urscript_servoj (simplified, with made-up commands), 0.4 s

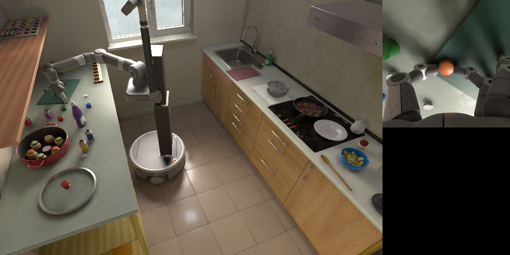R joints 36 85 89 79 -121 109 58, 714 36 13, 1 -1 -100, 63 -77 1, 30, tips 0 -28 158, 30 116 164, 0 26 160, -30 116 164. Torso joints 801. Base. Camera -294 1589 1122, -3 -73 -68, -100 4 0
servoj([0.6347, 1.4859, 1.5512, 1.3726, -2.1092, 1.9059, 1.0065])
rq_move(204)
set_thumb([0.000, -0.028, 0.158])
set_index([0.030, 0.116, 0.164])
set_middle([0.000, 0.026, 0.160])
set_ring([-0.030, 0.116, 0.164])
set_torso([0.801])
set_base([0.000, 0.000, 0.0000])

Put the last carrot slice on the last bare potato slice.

servoj([0.6280, 1.4667, 1.5662, 1.3913, -2.0983, 1.9171, 0.9979])
rq_move(229)
set_thumb([0.000, -0.026, 0.157])
set_index([0.030, 0.106, 0.170])
set_middle([0.000, 0.022, 0.159])
set_ring([-0.030, 0.107, 0.170])
